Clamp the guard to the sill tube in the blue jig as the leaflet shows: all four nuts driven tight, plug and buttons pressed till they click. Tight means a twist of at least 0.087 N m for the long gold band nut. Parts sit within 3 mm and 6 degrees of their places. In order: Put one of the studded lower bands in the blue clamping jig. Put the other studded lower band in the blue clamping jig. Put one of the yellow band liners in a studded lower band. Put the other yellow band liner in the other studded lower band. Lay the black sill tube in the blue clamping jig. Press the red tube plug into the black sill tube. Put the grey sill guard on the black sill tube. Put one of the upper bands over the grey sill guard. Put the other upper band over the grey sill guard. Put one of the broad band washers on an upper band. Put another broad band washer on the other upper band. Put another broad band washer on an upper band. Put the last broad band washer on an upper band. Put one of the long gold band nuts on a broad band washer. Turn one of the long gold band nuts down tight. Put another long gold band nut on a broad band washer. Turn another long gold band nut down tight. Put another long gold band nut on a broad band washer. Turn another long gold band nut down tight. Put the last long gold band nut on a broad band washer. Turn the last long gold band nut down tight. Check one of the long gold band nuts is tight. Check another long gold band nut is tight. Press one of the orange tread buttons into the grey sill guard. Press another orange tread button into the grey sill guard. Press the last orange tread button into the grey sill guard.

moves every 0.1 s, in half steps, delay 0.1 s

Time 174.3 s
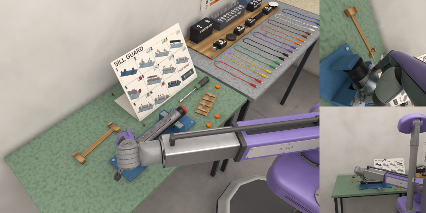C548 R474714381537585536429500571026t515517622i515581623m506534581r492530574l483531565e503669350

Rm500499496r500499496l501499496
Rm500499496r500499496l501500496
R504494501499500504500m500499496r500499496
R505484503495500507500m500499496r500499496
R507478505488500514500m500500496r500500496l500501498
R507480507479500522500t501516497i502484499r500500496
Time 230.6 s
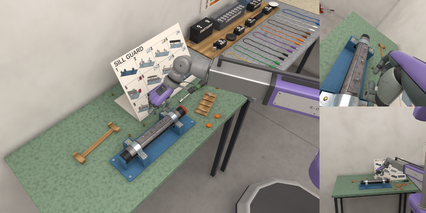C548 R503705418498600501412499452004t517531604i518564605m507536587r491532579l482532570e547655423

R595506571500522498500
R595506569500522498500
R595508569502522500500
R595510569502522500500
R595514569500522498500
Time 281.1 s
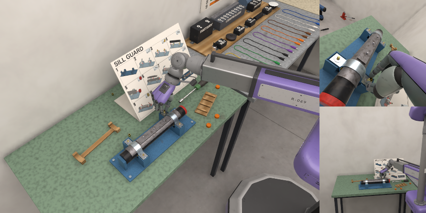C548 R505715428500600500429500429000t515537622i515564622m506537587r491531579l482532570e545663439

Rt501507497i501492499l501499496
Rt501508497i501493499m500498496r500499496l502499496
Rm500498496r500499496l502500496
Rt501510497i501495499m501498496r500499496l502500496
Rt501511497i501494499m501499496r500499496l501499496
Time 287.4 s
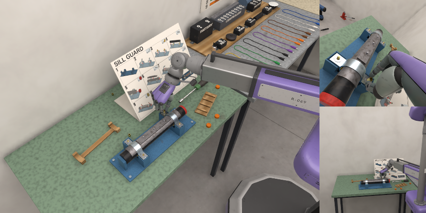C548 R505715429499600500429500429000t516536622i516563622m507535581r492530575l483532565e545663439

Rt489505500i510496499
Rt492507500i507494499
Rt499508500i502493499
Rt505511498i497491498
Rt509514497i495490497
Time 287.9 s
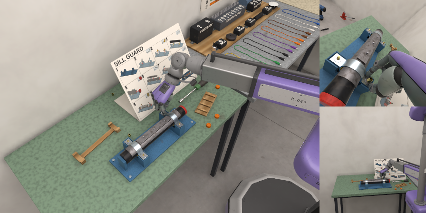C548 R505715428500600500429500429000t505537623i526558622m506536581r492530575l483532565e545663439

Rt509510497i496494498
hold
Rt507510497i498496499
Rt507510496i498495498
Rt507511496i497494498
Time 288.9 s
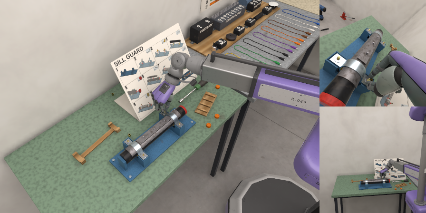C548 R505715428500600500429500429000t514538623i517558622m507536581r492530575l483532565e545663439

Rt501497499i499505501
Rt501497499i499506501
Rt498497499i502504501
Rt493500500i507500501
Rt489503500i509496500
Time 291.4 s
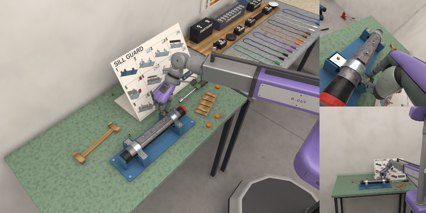C548 R505715429500600500429500429000t514535622i517564623m507535581r492530575l483532565e545663439

Rt493506500i506494499
Rt501508499i501493499
Rt506512498i496491498
Rt509514497i495490497
Rt508510498i496495499
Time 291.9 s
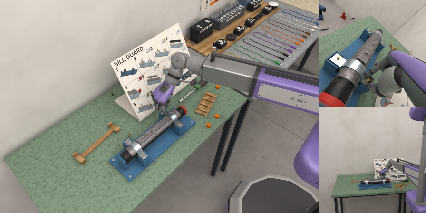C548 R505715428500600500429500429000t507539623i525555621m506537581r492530575l483532565e545663439

hold
Rt508510497
Rt508511496i498495499
Rt508511495i498495498
Ri497494498
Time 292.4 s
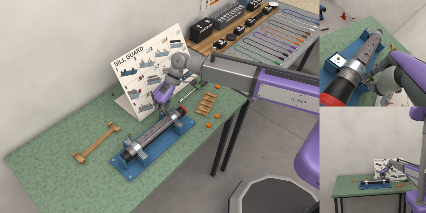C548 R505715428500600500429500429000t511539623i522556621m507537581r492530575l483532565e545663439

Rt507512495i497493498
hold
Rt506512495
Rt502500499i499503500
Rt501497499i498506501
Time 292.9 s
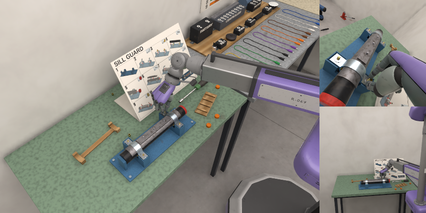C548 R505715428500600500429500429000t515538623i517558622m507536581r492530575l483532565e545663439

Ri499506501
Rt497498500i503503501
Rt492501500i507499501
Rt489504500i510496500
Rt491506500i509495499
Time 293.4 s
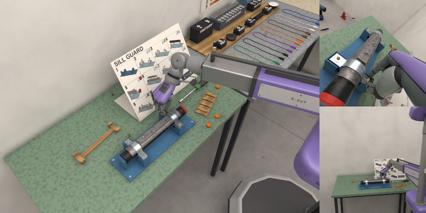C548 R505715429500600500429500429000t513535622i519564623m507535581r492530575l483532565e545663439

Rt497507500i503494499
Rt504510498i498492498
Rt508514497i495490497
Rt510511497i496493498
Ri497496499
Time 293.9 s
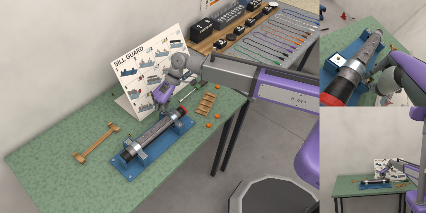C548 R505715428500600500429500429000t508539623i524554621m507537581r492530575l483532565e545663439

hold
Rt507510496i497495498
Rt507511496i497495498
Rt508511495i497494498
Ri497493498
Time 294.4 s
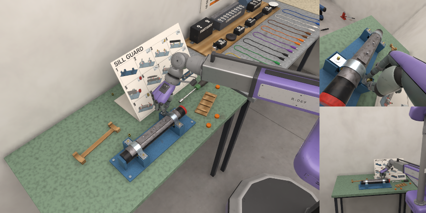C548 R505715428500600500429500429000t511539623i521557622m507536581r492530575l483532565e545663439

Rt507512495
hold
Rt502501499i499502500
Rt501498499i499504501
Rt501497499i499506501
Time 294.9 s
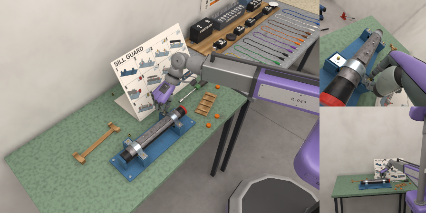C548 R505715428500600500429500429000t515538623i517559622m507535581r492530575l483532565e545663439

Rt498498500i501504501
Rt494500500i506501501
Rt489503500i509497500
Rt490505500i510495499
Rt494506500i505494499
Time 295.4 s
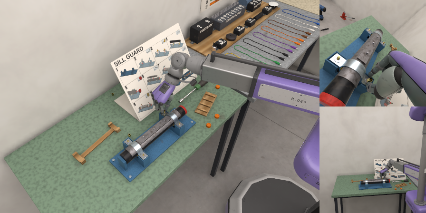C548 R505715428500600500429500429000t510536622i521563623m507535581r492530575l483532565e545663439

Rt502509499i500493499
Rt507512497i496491497
Rt509514496i495490497
Rt508510498i497495499
Rt507509498i497496499
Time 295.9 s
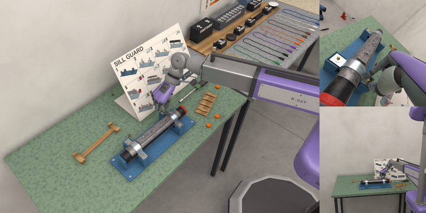C548 R505715428500600500429500429000t509539623i524554621m507537581r492530575l483532565e545663439

Rt507510497
Rt507511496i497495499
Rt508511495i497495498
Ri497494498
Rt508512495
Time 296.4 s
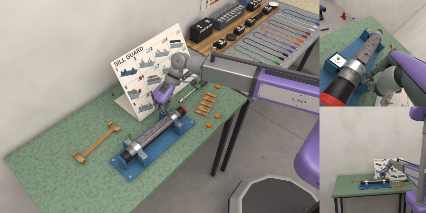C548 R505715428500600500429500429000t511538623i520556621m507536581r492530575l483532565e545663439

Ri499493498
hold
Rt502500499i498504501
Rt501497499i498506501
Rt500497499i499506501
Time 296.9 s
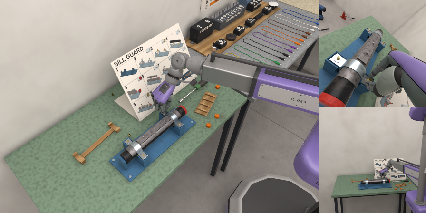C548 R505715429500600500429500429000t515537623i517560622m507535581r492530575l483532565e545663439

Rt496498500i504503501
Rt491501500i508499500
Rt490505500i510496500
Rt493507500i507494499
Rt499508499i502493498
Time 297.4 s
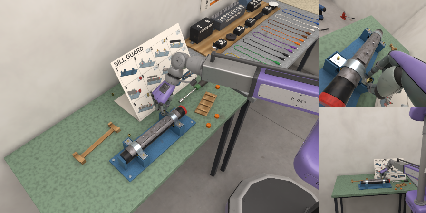C548 R505715429500600500429500429000t508537622i524562623m507535581r492530575l483532565e545663439

Rt505511498i497491498
Rt508513497i495490497
Rt508510498i496495499
Rt507510498
Rt508510497i498496499
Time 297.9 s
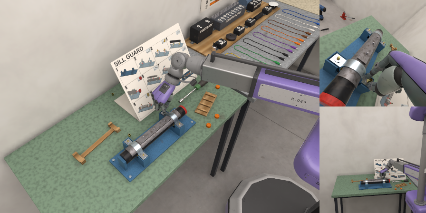C548 R505715428500600500429500429000t509539623i523554621m507537581r492530575l483532565e545663439

Ri498495498
Rt508511495i497495498
Ri497494498
Rt507512495i497493498
hold
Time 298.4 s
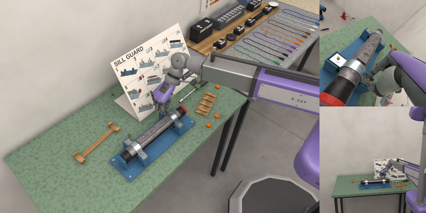C548 R505715428500600500429500429000t512539623i520558622m507536581r492530575l483532565e545663439

Rt506512495
Rt502501499i498502500
Rt501498499i498505501
Rt501497499i499506501
Rt498498499i502504501
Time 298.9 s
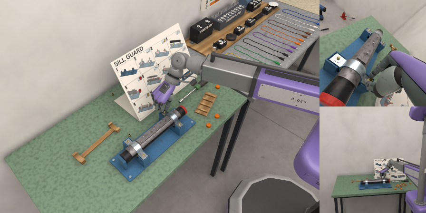C548 R505715429500600500429500429000t515537623i516560622m507535581r492530575l483532565e545663439

Rt493500500i506501501
Rt490503500i510497500
Rt490506500i509495499
Rt496507500i504494499
Rt503509499i499492498
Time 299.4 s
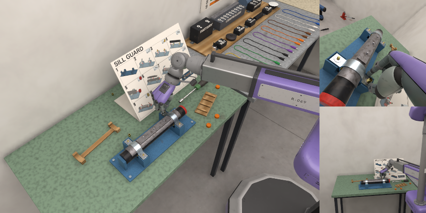C548 R505715428500600500429500429000t506537622i525561623m506536581r492530575l483532565e545663439

Rt508513497i496490497
Rt510511498i496493498
hold
Rt507510497i497496499
Rt507510496
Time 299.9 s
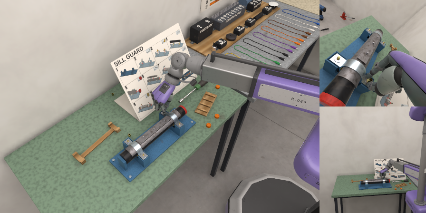C548 R505715428500600500429500429000t510539624i523555621m507537581r492530575l483532565e545663439

Ri497495498
Rt508511495i497494498
Ri497493498
Rt507512495
hold
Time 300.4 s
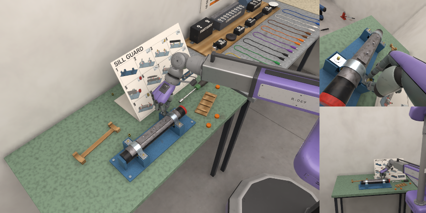C548 R505715428500600500429500429000t513538623i519558622m507536581r492530575l483532565e545663439

Rt502501499i498502500
Rt501499499i498504501
Rt501497499i498506501
Rt500498500i501504501
Rt495499500i505502501
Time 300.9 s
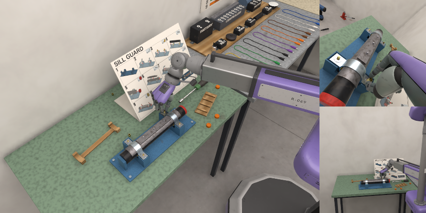C548 R505715429500600500429500429000t515536622i516562622m507535581r492530575l483532565e545663439

Rt491502500i509498500
Rt489505499i509496499
Rt493506500i506495499
Rt500508500i501493499
Rt506511498i497491498
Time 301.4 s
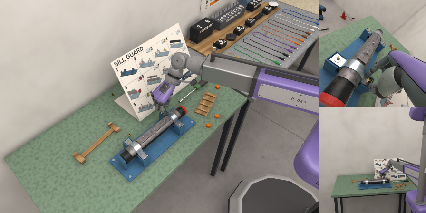C548 R505715428500600500429500429000t505537622i526560622m506536581r492530575l483532565e545663439

Rt509514497i495490497
Rt509510497i497495498
Ri497496499
Rt508510497
Rt507510496i497495498
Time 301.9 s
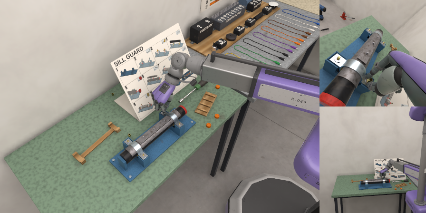C548 R505715428500600500429500429000t510539623i523555621m507537581r492530575l483532565e545663439

Rt507511496i497494498
Rt507511495i497493498
Rt507512495
Ri499492497
hold
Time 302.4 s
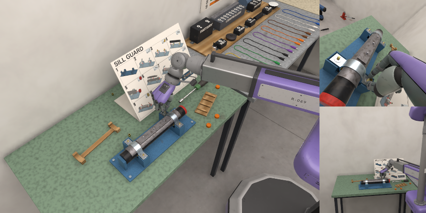C548 R505715428500600500429500429000t514538623i518558622m507536581r492530575l483532565e545663439

Rt501500499i498503500
Rt501497499i498506501
Ri499506501
Rt497498500i503503501
Rt492501500i507500501
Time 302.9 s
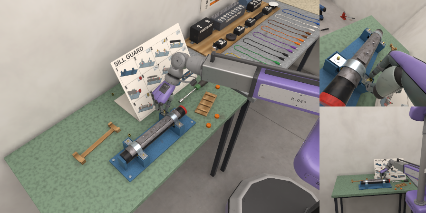C548 R505715429500600500429500429000t516536622i516563622m507535581r492530575l483532565e545663439

Rt489504500i510496500
Rt491506500i509495499
Rt497507500i503493499
Rt504510498i498492498
Rt508514497i495490497
